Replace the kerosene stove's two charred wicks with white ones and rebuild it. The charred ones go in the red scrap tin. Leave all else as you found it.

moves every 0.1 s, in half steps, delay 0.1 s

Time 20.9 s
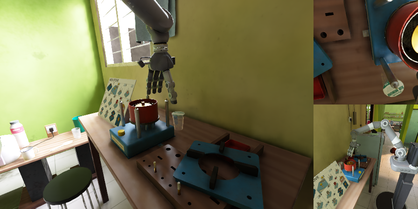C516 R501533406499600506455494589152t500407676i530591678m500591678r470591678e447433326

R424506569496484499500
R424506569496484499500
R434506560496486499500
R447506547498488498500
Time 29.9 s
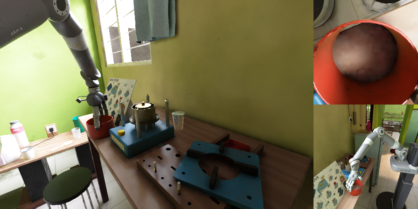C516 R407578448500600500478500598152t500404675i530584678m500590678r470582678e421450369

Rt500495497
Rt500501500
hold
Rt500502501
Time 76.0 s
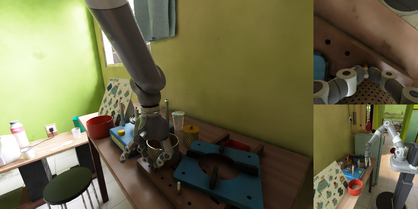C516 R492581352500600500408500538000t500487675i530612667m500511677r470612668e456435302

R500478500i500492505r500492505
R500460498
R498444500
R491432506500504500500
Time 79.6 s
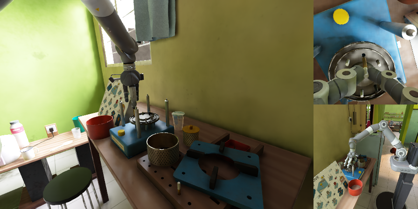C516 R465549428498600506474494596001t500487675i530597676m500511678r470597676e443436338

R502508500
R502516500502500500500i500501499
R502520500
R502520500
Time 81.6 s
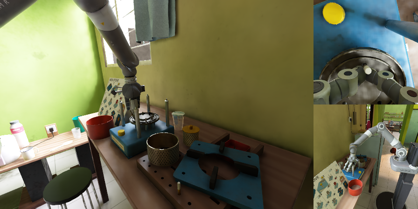C516 R466565428500600508474492596000t500490674i530615666m500506676r470613666e447442342

Rt500495501i500497501m500506501
Rt500494501i500499500m500506501
Rt500494501i500501499m500506501
Rt500494501i500506496m500505501r500505496
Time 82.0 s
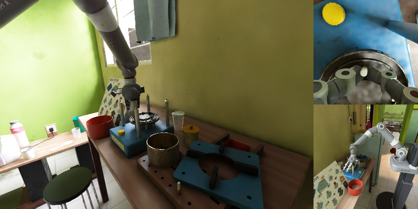C516 R465566427501600508474493596003t500485675i530613666m500511677r470615665e447442342

Rt500494500i500508494m500504501r500507494
Ri500508494r500508493
Rt500496500i500505495m500502500r500506495
Rt500499500i500503497r500504497
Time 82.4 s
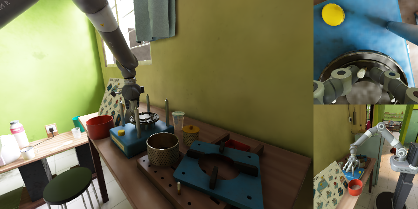C516 R465566428501600508474493596014t500479676i530621660m500516678r470620661e446442342

Rt500501500i500502498m500501500
Rr500501499
Rt500502500
hold
R500494500
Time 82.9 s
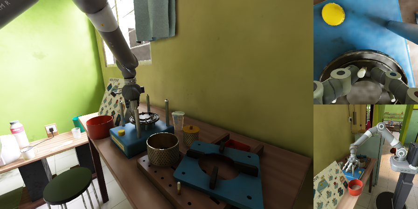C516 R465566428501600508474493596015t500479676i530625657m500517678r470624657e446442342

R500484500496500501500
R500472502492502502500
R499464506488504501500
R499468513490510500500t500504500m500496500
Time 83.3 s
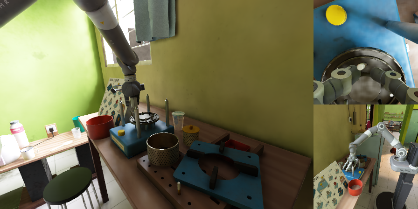C516 R465562428500600504475496597014t500480676i530625657m500517678r470624657e446441343

R498484517496518501500
R497498515498518500500t500502500m500497499e503510512
R498506511500512500500t500510497i500495504m500485494r500496504e504510509
R499510506500506500500t500502500i500500501m500496499r500500501
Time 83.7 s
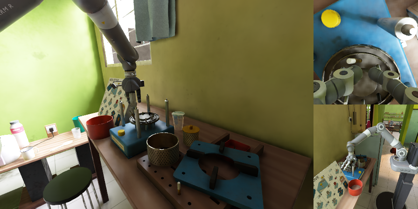C516 R465559431500600500486500599007t500483676i530625657m500513677r470624657e444442346

R500514502t500508497i500495504m500489496r500495504
R500516500t500498501i500502498m500506503r500501499
R500516500t500498501i500502498r500503497
R500510500r500503497
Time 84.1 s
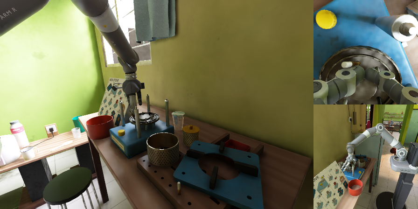C516 R465562431500600500487500599000t500487675i530622659m500509676r470619662e445444348

Rm500503501r500505496
Rt500497501r500505496
Rt500497502r500505496
R498502498t500496502m500502501r500503497
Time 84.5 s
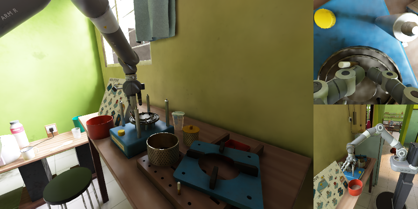C516 R465562432500600500487500599003t500486675i530624657m500512678r470623659e445444348

Rr500501499
R500502498500496500500
R500502498500490500500m500503501r500503497
R500500500500486500500t500496502
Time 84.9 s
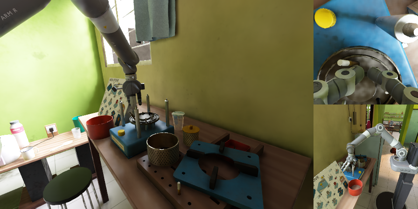C516 R465562432500600500485500599004t500485676i530624657m500512678r470623659e445444348

R502500500500484500500
R502500500500486500500t500496501
R502498500500492500500
R504498501t500501499m500501500
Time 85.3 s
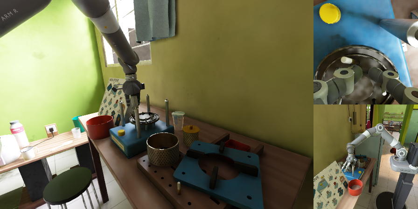C516 R465562431500600500474500597009t500482677i530624657m500514678r470622659e446445347

R504496501t500502499m500499500
R506496501500500500500
R506496501m500499500
R504496501
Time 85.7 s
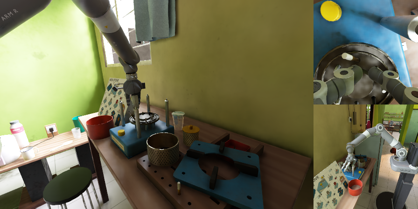C516 R466562432500600500474500597008t500483676i530624657m500514679r470622659e446445347

Rt500501500
hold
hold
R500488500
R500476500
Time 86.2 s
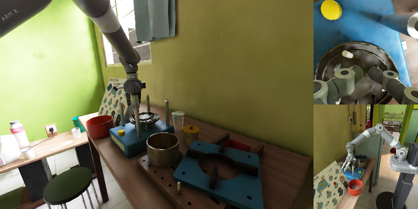C516 R466561432500600500474500597007t500484676i530624657m500514678r470622659e446445347

R500462500500506500500
R500454498500514500500t500497500m500503500
R494452493503522497500t500493500m500507500
R489460486511526493500
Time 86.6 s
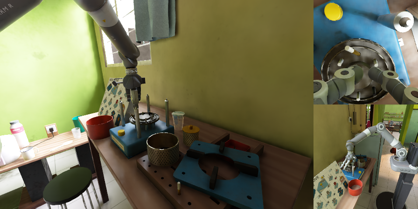C516 R466554432500600500479500598007t500484676i530624657m500514678r470622659e444441345

R483476479515524486500
R478494476520520481500
R474504477522520481500
R474504475522520481500
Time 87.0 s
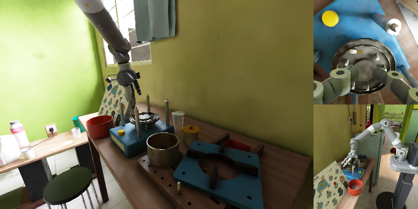C516 R463548428511599511497489599020t500477676i530624657m500520678r470622659e435430338

R477504472522520479500
R476506475522520479500
R477504479519518483500
R481504482515514486500
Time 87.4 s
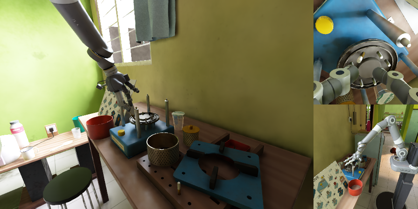C516 R458549423529593524509472596020t500477676i530624657m500521679r470622659e420421333

R489502488512510489500
R492502494507506494500
R495502497
hold
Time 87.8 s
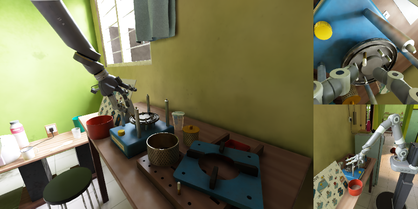C516 R455550420538587530514462592020t500477676i530624657m500521678r470622659e411418333

hold
hold
hold
R502500500
hold
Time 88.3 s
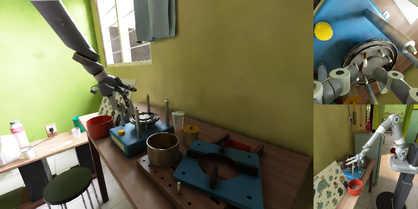C516 R455550420538587530514462592020t500477676i530624657m500521678r470622659e411418333

hold
hold
R502508502
R507514503
R510518506
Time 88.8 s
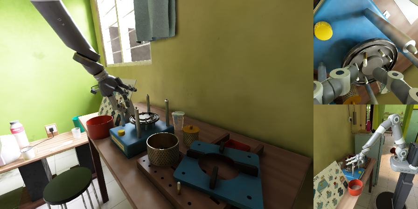C516 R456550420538587530514462592020t500477676i530624657m500521678r470622659e411419334

R510520506
R510522506
R508522506
R506518507e512510516
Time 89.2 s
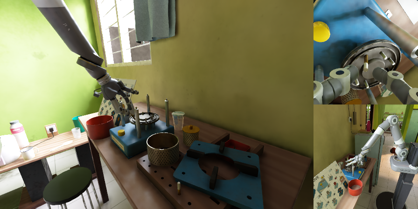C516 R458555421538588530514463592020t500477676i530624657m500521678r470622659e413421338

R507514505
R504508501
hold
hold
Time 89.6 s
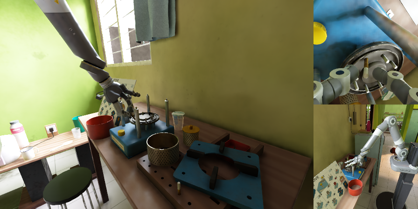C516 R459558423538588530514463592020t500477676i530624657m500521678r470622659e415423340

R500500500t500505500m500495500r500503498
Rt500506500m500494500
Rm500494500
Rt500506500m500494500
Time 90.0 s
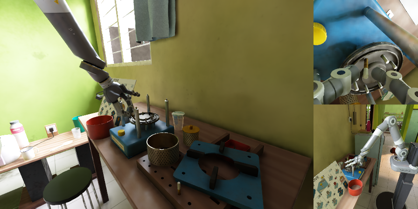C516 R459558423538587530514463592014t500480676i530624657m500518679r470623658e414423340

Rt500506500m500494500
Rt500506500m500494500
Rt500502499m500497499
Rt500511495i500498502m500481491r500497503
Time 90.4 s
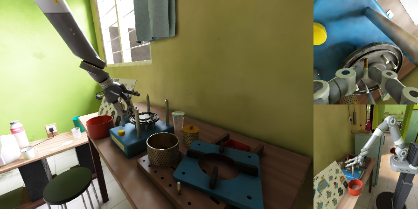C516 R459558423538587530514462592004t500485677i530624657m500513679r470625657e414423340

Rt500522488i500495504m500466480r500493506
Rt500529483i500493506m500457471r500493506
Rt500528484i500492506r500492506
Rt500528484i500492506m500457472r500492506
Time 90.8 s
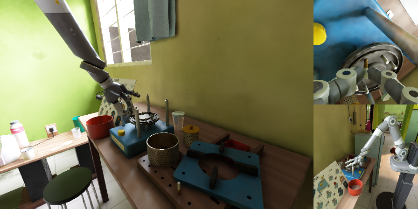C516 R459559423538587530514462592001t500487675i530619661m500511678r470619662e415423341

Ri500492506r500492506
Ri500492505r500492505
Ri500492505r500492505
Ri500492505r500492505
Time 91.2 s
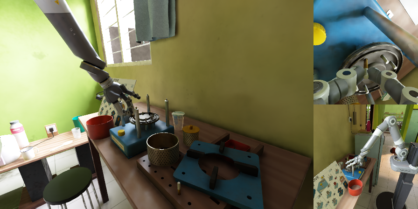C516 R459559423538587530514462592000t500487675i530610668m500511678r470609669e414423341

Ri500492504r500492505
R497494497i500492504r500492504
R495488495i500493504
R495482495
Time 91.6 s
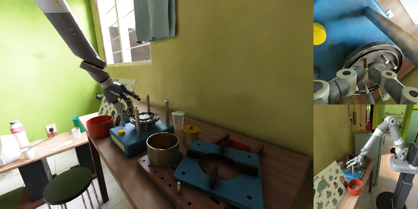C516 R459558423538587530514462592000t500487675i530601672m500511678r470601674e414423340

R495480495498496502500i500496503r500496502
R502486500493490506500
R511494504488486509500
R512496508485482514500
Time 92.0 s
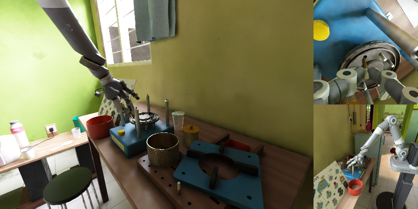C516 R458555422536589530511465593000t500488675i530596676m500511678r470596676e416421337

R512494509483478516500
R515490511483476516500
R517490512484474518500
R517492512482474519500
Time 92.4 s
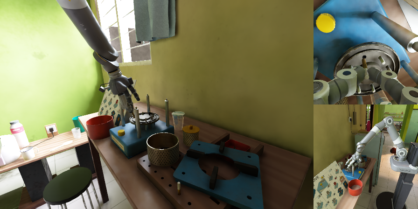C516 R461553424520596521497479598000t500488675i530595676m500511678r470594677e429425334

R517492512481474517500
R513492513483476516500
R510494510487478515500
R510496506490484510500
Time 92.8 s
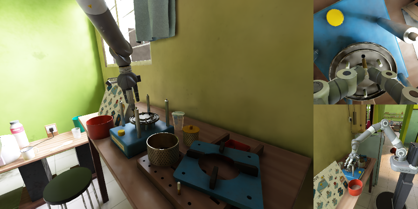C516 R464551427504599511480490598000t500488675i530595676m500511678r470594677e441433335

R507496505493490506500
R503498503495494503500
hold
hold
